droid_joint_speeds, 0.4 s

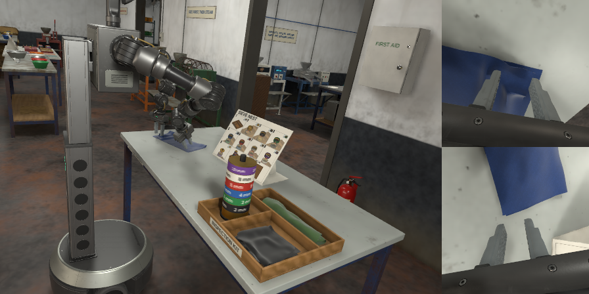R joints 69 21 -119 111 -30 -55 44, 442 -66 56, 46 28 -84, 80 27 53, 28. L joints 80 26 -131 114 -50 -26 -164, 364 216 36, -1 0 -100, -40 92 0, 44. Torso joints 859. Base. Camera -228 -1581 654, 47 81 -34, 88 -46 12

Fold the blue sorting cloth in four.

[0.05, -0.14, 0.17, -0.02, -0.70, 0.13, 0.85, 0.75, -0.01, 0.11, 0.20, 0.01, -0.18, 0.05, 0.58, 0.56, -0.002, 0.000, 0.000, 0.000]
